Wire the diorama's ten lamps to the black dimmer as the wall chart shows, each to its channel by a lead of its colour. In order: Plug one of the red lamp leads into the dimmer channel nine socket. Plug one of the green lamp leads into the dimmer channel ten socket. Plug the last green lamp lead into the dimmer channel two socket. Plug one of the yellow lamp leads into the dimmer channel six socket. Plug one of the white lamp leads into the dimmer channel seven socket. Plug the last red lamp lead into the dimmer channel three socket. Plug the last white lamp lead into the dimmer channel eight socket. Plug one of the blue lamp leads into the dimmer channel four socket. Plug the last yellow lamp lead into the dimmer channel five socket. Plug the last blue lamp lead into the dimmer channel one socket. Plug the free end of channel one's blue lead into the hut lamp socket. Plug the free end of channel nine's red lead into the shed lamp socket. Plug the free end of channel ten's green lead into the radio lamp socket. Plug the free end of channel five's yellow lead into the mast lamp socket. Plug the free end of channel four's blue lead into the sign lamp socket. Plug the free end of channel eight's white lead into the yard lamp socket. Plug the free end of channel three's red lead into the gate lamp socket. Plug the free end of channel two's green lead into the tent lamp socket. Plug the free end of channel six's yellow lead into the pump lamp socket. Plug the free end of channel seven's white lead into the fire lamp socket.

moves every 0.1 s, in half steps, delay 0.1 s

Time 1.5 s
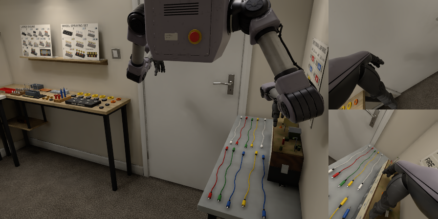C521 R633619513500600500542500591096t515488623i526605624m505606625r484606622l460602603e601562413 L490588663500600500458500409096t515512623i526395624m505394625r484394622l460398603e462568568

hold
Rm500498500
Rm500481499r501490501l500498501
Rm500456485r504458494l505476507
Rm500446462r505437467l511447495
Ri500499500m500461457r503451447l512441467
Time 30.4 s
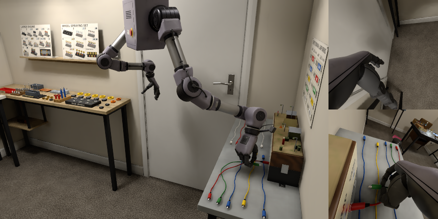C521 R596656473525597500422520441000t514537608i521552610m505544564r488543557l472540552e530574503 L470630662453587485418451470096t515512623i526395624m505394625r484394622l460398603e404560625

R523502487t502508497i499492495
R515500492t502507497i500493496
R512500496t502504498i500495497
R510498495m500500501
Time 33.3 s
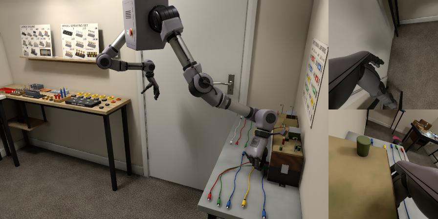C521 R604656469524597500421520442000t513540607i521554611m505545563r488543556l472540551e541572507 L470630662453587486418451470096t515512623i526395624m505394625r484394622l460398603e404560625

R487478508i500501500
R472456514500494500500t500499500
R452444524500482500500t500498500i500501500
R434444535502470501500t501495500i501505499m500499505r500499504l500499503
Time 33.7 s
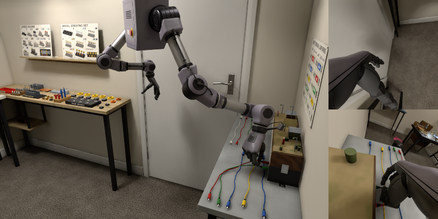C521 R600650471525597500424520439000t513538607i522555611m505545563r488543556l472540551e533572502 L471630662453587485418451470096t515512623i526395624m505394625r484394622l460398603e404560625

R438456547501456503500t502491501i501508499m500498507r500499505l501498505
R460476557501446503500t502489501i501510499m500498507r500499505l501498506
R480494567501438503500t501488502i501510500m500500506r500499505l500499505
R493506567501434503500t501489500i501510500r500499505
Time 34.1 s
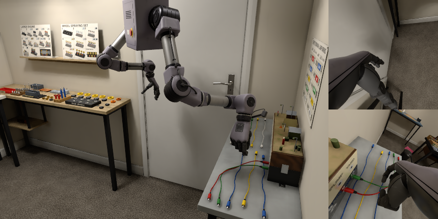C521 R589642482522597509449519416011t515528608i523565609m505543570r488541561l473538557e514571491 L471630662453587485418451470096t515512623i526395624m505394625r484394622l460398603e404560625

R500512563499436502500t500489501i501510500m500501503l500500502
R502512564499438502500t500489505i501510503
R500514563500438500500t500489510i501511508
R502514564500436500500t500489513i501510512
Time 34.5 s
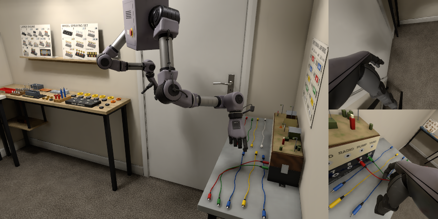C521 R589644496514598517492518402032t515514612i524578612m505544574r489540566l473538559e505576498 L471630662453587486418451470096t515512623i526395624m505394625r484394622l460398603e404560625

R503512562500438500500t500489510i500507511
R503512562500440500500t500491505i500507507
R502510553500446500500t500489501i501510503
R500508540500460500500t500490500i501511501
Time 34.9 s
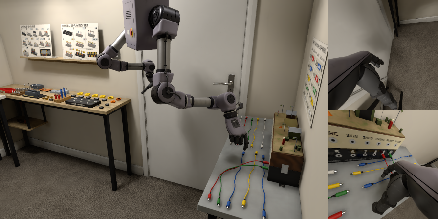C521 R589647510505598521536518409052t515500624i525591625m505544574r489540566l473538559e498580505 L471630662453587486418451470096t515512623i526395624m505394625r484394622l460398603e404560625

R501504523500476500500t500490499i501510500
R501502511t500494499i501507499
hold
hold
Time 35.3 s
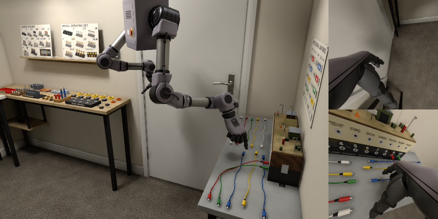C521 R589648514501598521550518415069t515488623i526602625m505544574r489540566l473538559e496581508 L471630662453587486418451470096t515512623i526395624m505394625r484394622l460398603e404560625

hold
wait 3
R506526502
R511550504
R511556506
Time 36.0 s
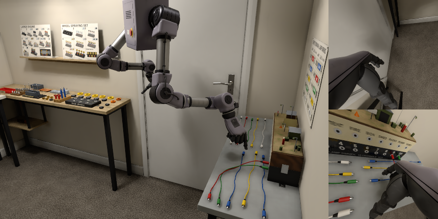C521 R589650514501598522549518415069t515488623i525601626m505544574r489540566l473538559e497581509 L471630662453587485418451470096t515512623i526395624m505394625r484394622l460398603e404560625

R501542503
R480522504
R459508510
R443502513
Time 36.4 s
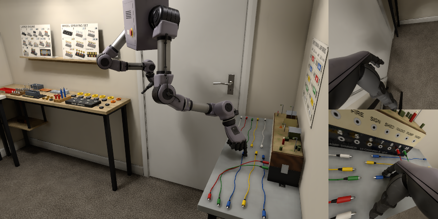C521 R588659515501598522549518415069t515488623i525601626m505544574r489540566l473538559e496583514 L471630662453587486418451470096t515512623i526395624m505394625r484394622l460398603e404560625

R438500516
R440500516
R441500514
R446500512
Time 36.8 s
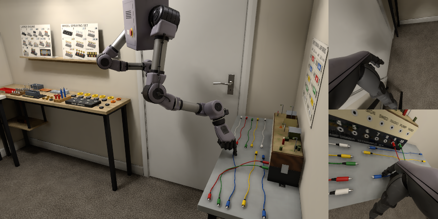C521 R575659519501598521549518415069t515488623i525601626m505544574r489540566l473538559e484581515 L471630662453587486418451470096t515512623i526395624m505394625r484394622l460398603e404560625

R452500512
R472500508
hold
hold
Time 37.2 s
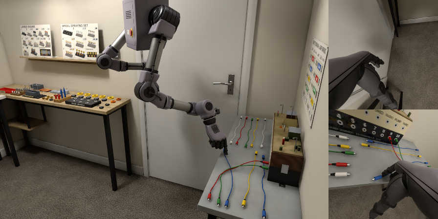C521 R567659521501598521549518415069t515488623i525601626m505544574r489540566l473538559e478579517 L470630662453587486418451470096t515512623i526395624m505394625r484394622l460398603e404560625

hold
hold
hold
hold
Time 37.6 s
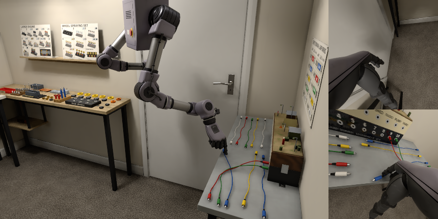C521 R567659520501598522549518415069t515488623i525601626m505544574r489540566l473538559e478579516 L471630662453587485418451470096t515512623i526395624m505394625r484394622l460398603e404560625

hold
R518482495
R540464492
R578460486
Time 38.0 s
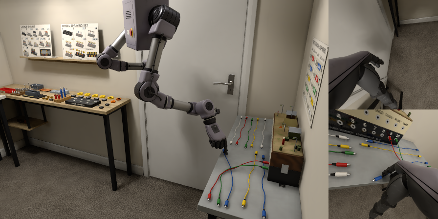C521 R570656520501598522549518415069t515488623i525601626m505544574r489540566l473538559e480580515 L470630662453587486418451470096t515512623i526395624m505394625r484394622l460398603e404560625

R605470482
R623474479
R621478478
R600480482
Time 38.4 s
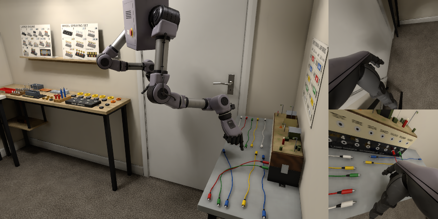C521 R592650516501598522550518415069t515488623i525601626m505544574r489540566l473538559e502582512 L471630662453587485418451470096t515512623i526395624m505394625r484394622l460398603e404560625

R571486488
R533494494
hold
hold
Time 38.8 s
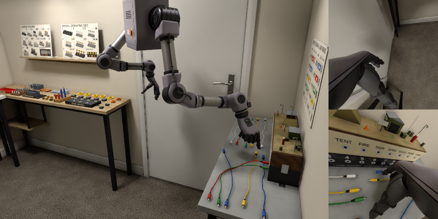C521 R605647514501598522550519415069t515488623i525601626m505544574r489540566l473538559e511582512 L471630662453587486418451470096t515512623i526395624m505394625r484394622l460398603e404560625

hold
hold
hold
hold
R507528504
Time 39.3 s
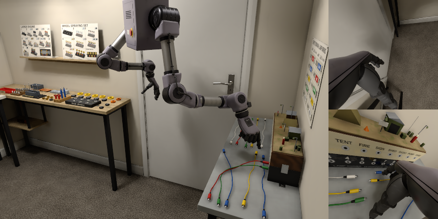C521 R605647514501598522550518415069t515488623i525601626m505544574r489540566l473538559e511582512 L471630662453587486418451470096t515512623i526395624m505394625r484394622l460398603e404560625

R513552506
R510554508
R501544504
R479526506
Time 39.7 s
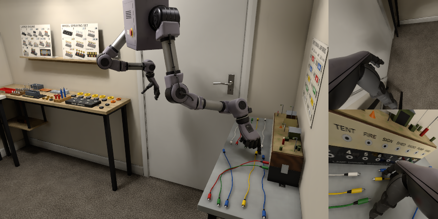C521 R607657515501598522550519415069t515488623i525601626m505544574r489540566l473538559e514583517 L471630662453587486418451470096t515512623i526395624m505394625r484394622l460398603e404560625

R458508512500500500500
R444502516
R439500518i500504499
R437500517i500505499
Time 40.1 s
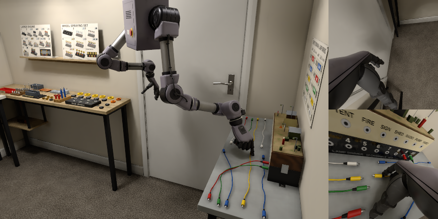C521 R596659518501598522550518415070t515488623i526602625m505544574r489540566l473538559e505584518 L471630662453587485418451470096t515512623i526395624m505394625r484394622l460398603e404560625

R435500519
R437500517i500501500
R439500518
R444500516
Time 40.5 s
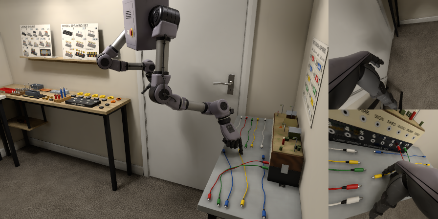C521 R583659522501598521549518415071t515488623i526605624m505544574r489540566l473538559e492584519 L470630662453587486418451470096t515512623i526395624m505394625r484394622l460398603e404560625

R454500512
R473500506i500499500
hold
hold
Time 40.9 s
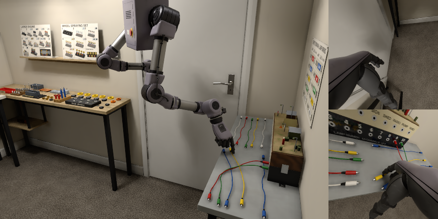C521 R576659523501598522549518415071t515488623i526605625m505544574r489540566l473538559e486583520 L470630662453587486418451470096t515512623i526395624m505394625r484394622l460398603e404560625

R502500501
hold
hold
hold
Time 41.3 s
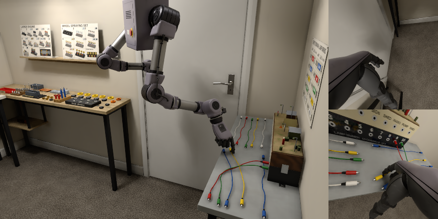C521 R576659524501598522549518415071t515488623i526604624m505544574r489540566l473538559e486583520 L471630662453587485418451470096t515512623i526395624m505394625r484394622l460398603e404560625

R515482492
R536464480
R567462461
R589470447
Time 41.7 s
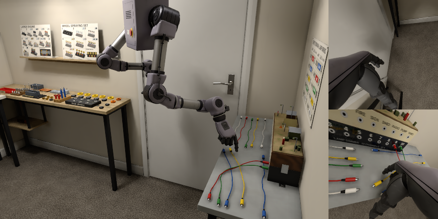C521 R581654521501598522549518415071t515488623i526604624m505544574r489540566l473538559e488583517 L470630662453587485418451470096t515512623i526395624m505394625r484394622l460398603e404560625

R604472439
R605476437
R584482450
R558486464
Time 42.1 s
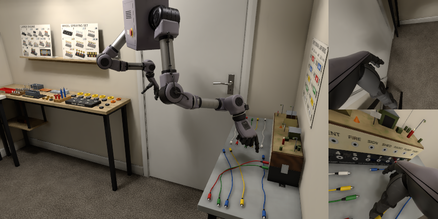C521 R603649508501598522549519415071t515488623i526604624m505544574r489540566l473538559e507581508 L471630662454587485418451470096t515512623i526395624m505394625r484394622l460398603e404560625

R529494482
R510498495
hold
hold
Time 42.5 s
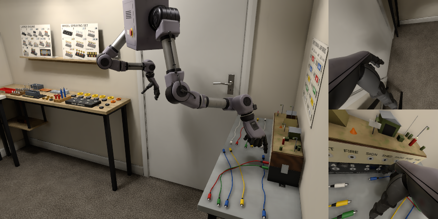C521 R608648505501598522549519415071t515488623i526604624m505544574r489540566l473538559e515579506 L470630662453587486418451470096t515512623i526395624m505394625r484394622l460398603e404560625

hold
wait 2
R505526504
R510552509
R507554511
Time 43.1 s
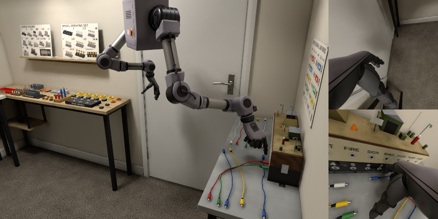C521 R609651505501598522549519415071t515488623i526604624m505544574r489540566l473538559e515580508 L471630662453587486418451470096t515512623i526395624m505394625r484394622l460398603e404560625

R501542504
R479524506
R456508513
R440502516
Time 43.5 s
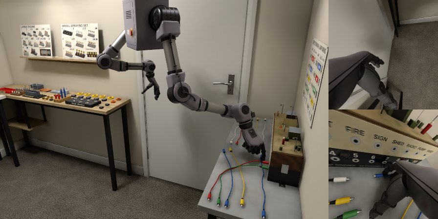C521 R605659508501598522550518415071t515488623i526605624m505544574r489540566l473538559e514582512 L471630662453587486418451470096t515512623i526395624m505394625r484394622l460398603e404560625

R437500517
R435500519
R436500517
R437502517
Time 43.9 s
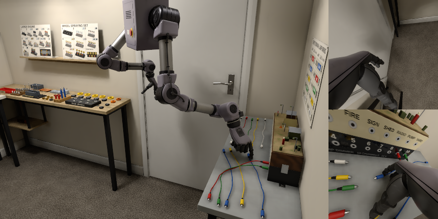C521 R591659511501598521549518415071t515488623i526605624m505544574r489540566l473538559e500582511 L471630662453587485418451470096t515512623i526395624m505394625r484394622l460398603e404560625

R439502518
R442500517
R451500514
R474500508
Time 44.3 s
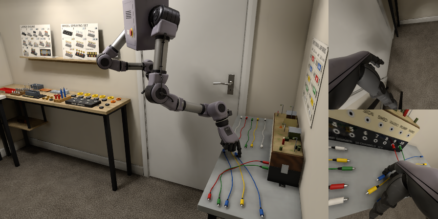C521 R579659515501598521549518415071t515488623i526605624m505544574r489540566l473538559e489581512 L470630662453587485418451470096t515512623i526395624m505394625r484394622l460398603e404560625

hold
R500500500
hold
hold
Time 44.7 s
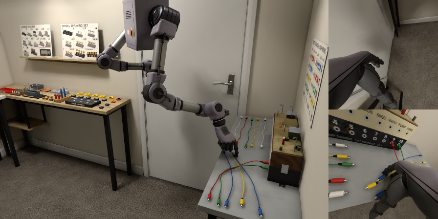C521 R578659515501598522549518415071t515488623i526605624m505544574r489540566l473538559e488581512 L471630662453587485418451470096t515512623i526395624m505394625r484394622l460398603e404560625

hold
hold
R507480498t500501500i499494501
R507464498499498502500t500505501i499490501
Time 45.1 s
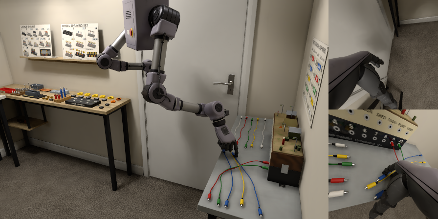C521 R578659515501598522549519415071t515488623i526604624m505544574r489540566l473538559e488581512 L471630662453587486418451470096t515512623i526395624m505394625r484394622l460398603e404560625

R480470510499482508500t500508501i499489501
R445488526499466516500t500509501i499490499
R429494531499458521500t500510500i499490493
R429490531499454521500t500510496i499490489
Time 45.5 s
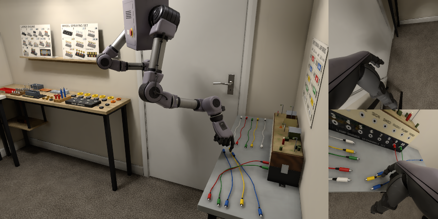C521 R571653518490597520561522424054t515498624i524589625m505544574r489540566l473538559e484579510 L470630662453587486418451470096t515512623i526395624m505394625r484394622l460398603e404560625

R422484531499450521500t500511491i499491487
R415480533501444521500t500510487i499491491
R414474531501442521500t500510488i499491496
R418470526502442520500t500509493i499490499
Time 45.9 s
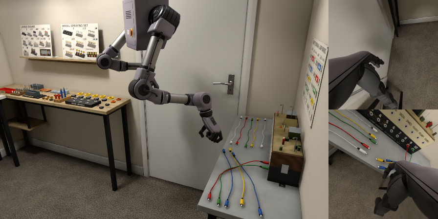C521 R553649525468594511582533453032t515513613i524576610m505544574r489540566l473538559e472576511 L471630662453587486418451470096t515512623i526395624m505394625r484394622l460398603e404560625

R420466525505442516500t500510497
R424462521506442515500i499495500
R425458518504442514500i499496500
R430456515504442512500
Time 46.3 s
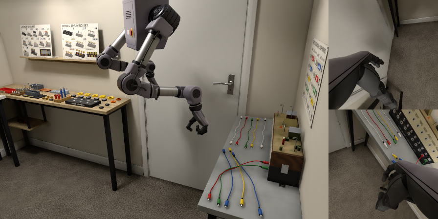C521 R535641529456590497590544491017t515523609i523567610m505544574r489540566l473538559e459569512 L471630662453587485418451470096t515512623i526395624m505394625r484394622l460398603e404560625

R439458512505446510500t500501500
R451462509504454506500t500502500
R464468507503464503500t500503500
R475478505503476503500t500500499i500499499
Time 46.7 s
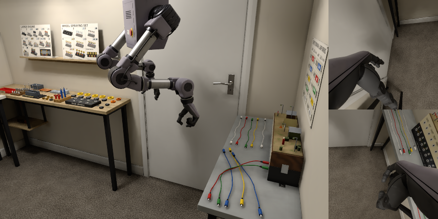C521 R522632531456588481583548528013t515526609i522564610m505544574r489540566l473538559e447560515 L470630662453587486418451470096t515512623i526395624m505394625r484394622l460398603e404560625

R489490501t501502499i500496498m500500499r500500499l500500499
Rt500501500i500500499m500500501r500500501l500500501
R500500500499500502500i500500501m500500501r500500501l500500501
Rt499502500i500502501
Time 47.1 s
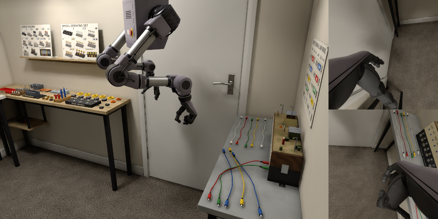C521 R521630531456587479581549532011t516527608i522563609m505544575r489540566l473538560e446559515 L471630662453587485418451470096t515512623i526395624m505394625r484394622l460398603e404560625

Rt500502500
Rt500501500m500500499
B500500496
B501499490
B501498483
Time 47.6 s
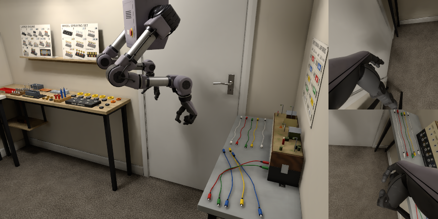C521 R521630531456587479581549532010t515529608i522564609m505544574r489540566l473538560e446560515 L471630662453587486418451470096t515512623i526395624m505394625r484394622l460398603e404560625

B502496476
B502496470
B502495462
B502494456
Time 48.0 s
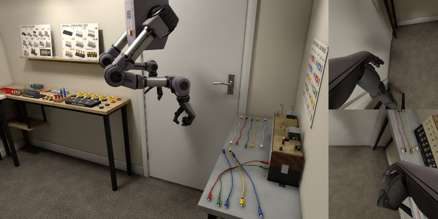C521 R518630527454587482583549527010t515529608i522564609m505544574r489540566l473538560e442560516 L477630661452587489416451476096t515512623i526395624m505394625r484394622l460398603e408560629

B503494451
B504493445
B504492439
B504491434
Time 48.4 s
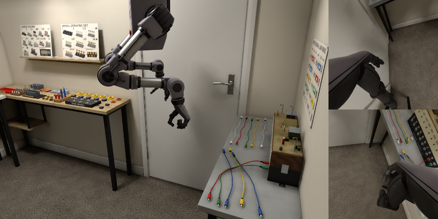C521 R511630520452587489586549514010t515529608i522564609m505544574r489540566l473538560e434560519 L489630658451587496414451488096t515512623i526395624m505394625r484394622l460398603e417560636

B504491430
B504491428
B504490425
B505489422
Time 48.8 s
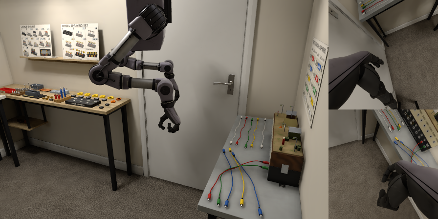C521 R498630510451587500587549496010t515529608i522564609m505544574r489540566l473538560e424560526 L507630650451587506413451507096t515512623i526395624m505394625r484394622l460398603e431560644

B505489417
B505489416
B505489414
B505489414
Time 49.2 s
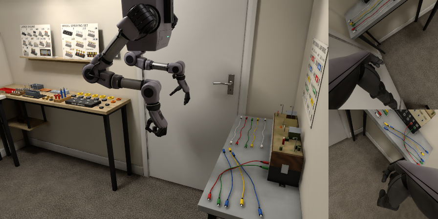C521 R480630503453587513583549472010t515529608i522564609m505544574r489540566l473538560e411560540 L526630635455587519418451530096t515512623i526395624m505394625r484394622l460398603e454560649

B505489417
B505489416
B504489418
B504489418
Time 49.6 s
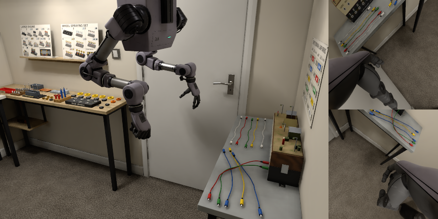C521 R462630500458587524573549452010t515529608i522564609m505544574r489540566l473538560e404560553 L540630617461587530428451550096t515512623i526395624m505394625r484394622l460398603e473560649

B505489421
B505490426
B504491427
B504492433
